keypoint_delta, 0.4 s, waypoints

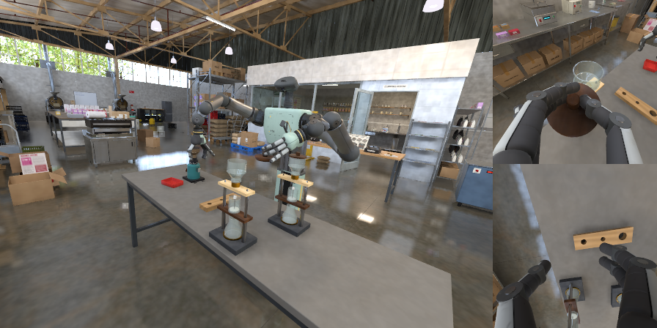R -281 308 1253, 1 100 1, 74 -1 67, 76, tips 0 -47 145, 23 46 146, 0 46 147, -23 101 131. L 100 175 881, -86 50 -7, -4 7 100, 15, tips 0 15 144, 23 -2 142, 0 -18 147, -23 -86 142. Base. Camera 640, 2 25 97, 100 -7 0

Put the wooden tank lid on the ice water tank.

R500500500497500497503500503t500500500i500500500m500500500r500502498 L406493520500497490498499519t500488495i500501499m500519492r500498498 B500500500
